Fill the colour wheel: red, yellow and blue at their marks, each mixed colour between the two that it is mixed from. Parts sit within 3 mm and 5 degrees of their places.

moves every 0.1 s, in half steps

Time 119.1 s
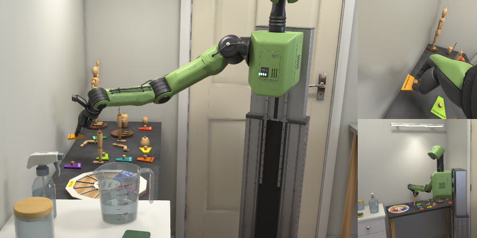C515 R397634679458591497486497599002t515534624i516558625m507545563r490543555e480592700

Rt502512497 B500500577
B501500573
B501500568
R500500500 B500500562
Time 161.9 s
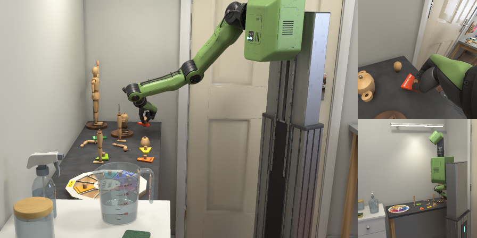C515 R459646783482593532580494560001t515535624i516559625m507544565r490541557e515580757

R493484479494474501500
R492484475494470501500m500501498r500501499
R489484471492466503500
R489486469492462503500
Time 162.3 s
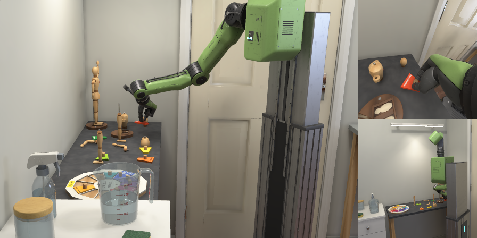C515 R456643776474594522563499578001t515535624i516559625m507545563r490542556e521582761

R489488465490458502500r499501499
R488488459490452502500
R487488453490448502500
R488488449492444499500
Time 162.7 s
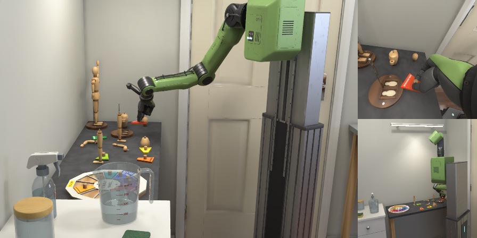C515 R454640767469595505530505595001t515535624i516559625m507545563r489543555e528583766

R488488447492440499500
R489488445494440501500
R491490443494440503500
R493492442496440503500
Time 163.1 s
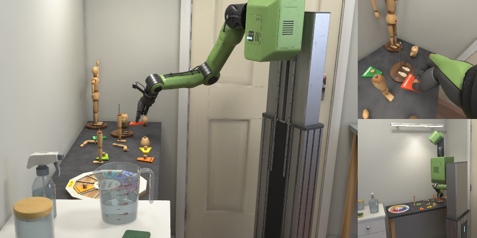C515 R452637754470595487484509598001t515535624i516559625m507545563r489543555e534584771

R495492440498440502500
R497490440501440504500
R498490438503440506500
R501492439505440505500
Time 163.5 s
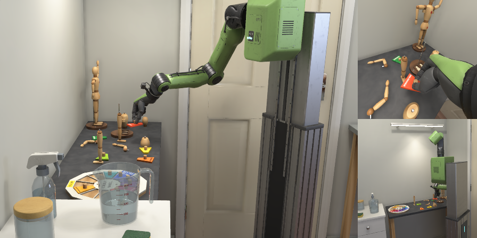C515 R451635741476594476442506581001t515535624i516559625m507545563r489543555e539584773

R503492441505444507500
R506492444505448509500
R503494455505460509500
R503496469503472506500
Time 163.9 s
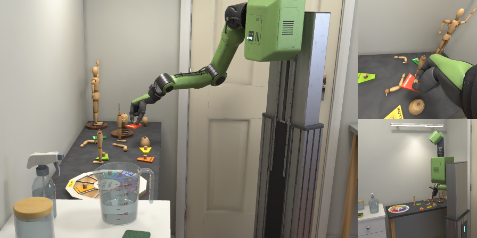C515 R452633730480594472417499556001t515535624i516559625m507545563r489543555e542585773

R503498483501486504500
hold
R500502500
hold
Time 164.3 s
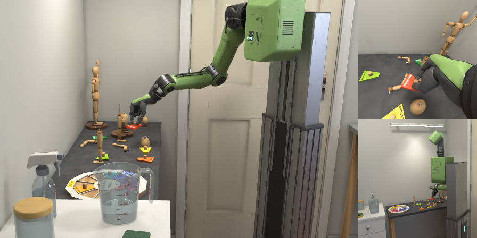C515 R452633729480594472415498553001t515535624i516559625m507545563r489543555e543585773

hold
B500500506
B500500516
B500500529
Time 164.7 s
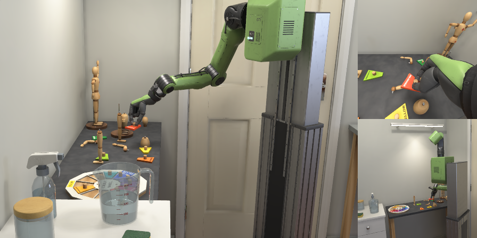C515 R451633724481594471414498551001t515535624i516559625m507545563r489543555e542585772

R499500496 B500500541
B500500551
B500500559
R500498498 B500500566
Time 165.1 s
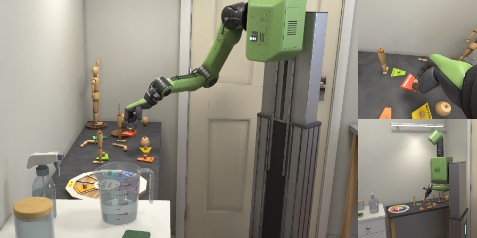C515 R449633700486594468407498536001t515536624i516559625m507545563r489543555e532585763

B500500571
B500500574
B500500576
R502500500 B500500577
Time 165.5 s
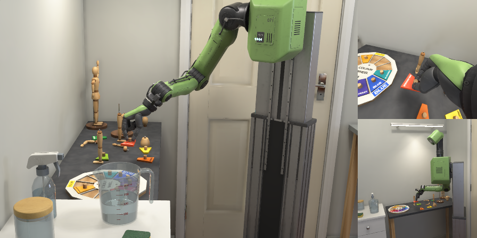C515 R454633666494594466401498514001t515536624i516559625m507545563r489543555e520585746

R502500500500498500500 B500500575
B500500570
B500500564
R500500502500500500500 B500500557
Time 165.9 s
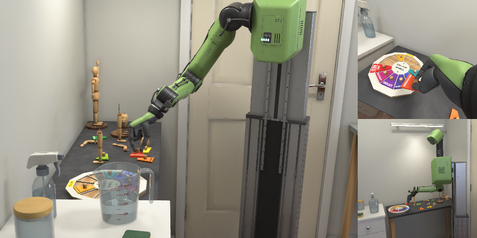C515 R464633636501594465400498492001t515536624i516559625m507545563r489543555e512585728

B500500549
B500500538
B500500527
R498498502 B500500515
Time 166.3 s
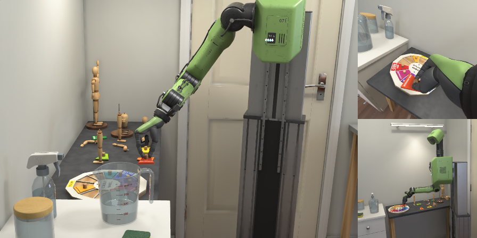C515 R472633622505594466402498482001t515536624i516559625m507545563r489543555e509585717

Rt503511496
R500500502
hold
R500500500
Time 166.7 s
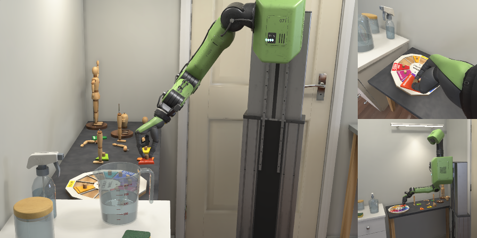C515 R472633622505594466402498482001t517535624i516559625m507545563r489543555e509585717

hold
hold
R484500488500502502500
R467502473
R453504461501502504500
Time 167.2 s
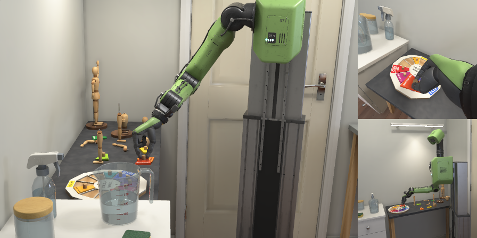C515 R469634620503594466402497483001t517535624i516559625m507545563r489543555e509586713

R442504454501504504500
R440504453501504504500t500511497
R445504456
R449504459498502502500
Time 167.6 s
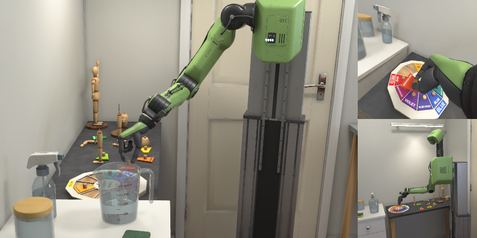C515 R456635610500594466401495485002t516535624i516559625m507545563r489543555e507586700

R454504463
R456506464
R460508466
R465510469500500500500
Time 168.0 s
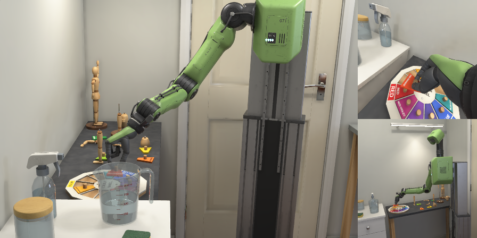C515 R447637601499594466401494485002t516535624i516559625m507545563r489543555e506585687

R467512473
R472516474
R476518477500498500500
R481522483
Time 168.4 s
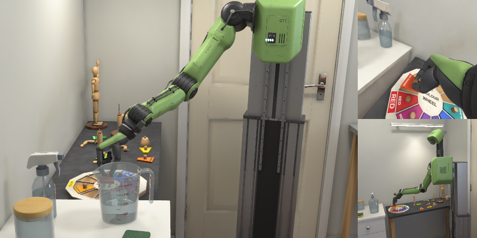C515 R441641595500594466401495485002t516535624i516559625m507545563r489543555e505582677

R486526488500498498500
R491528491
R493528495500500498500
R498524498500500498500
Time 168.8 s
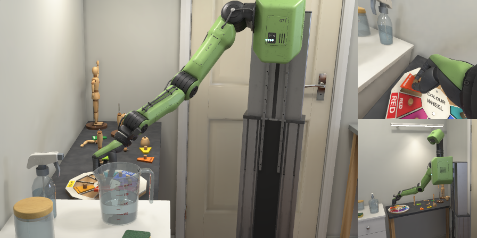C515 R439647593502594466401496484002t516535624i516559625m507545563r489543555e505579669

R500518502
R500508502
hold
hold
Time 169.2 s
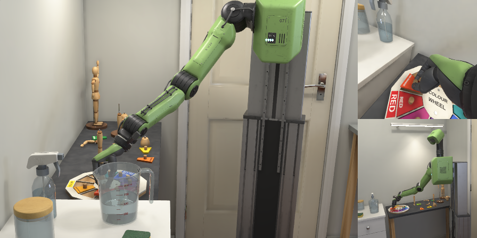C515 R439650593503594465401497483002t516535624i516559625m507545563r489543555e505579668

hold
R500502500498498502500
R500506502497496505500
R500508502498496502500
R500508502
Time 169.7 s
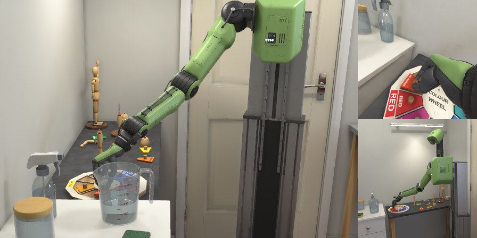C515 R439651593502593464402495481002t516535624i516559625m507545563r489543555e505579668

R500510498
R500512500
R500508500
R500506500
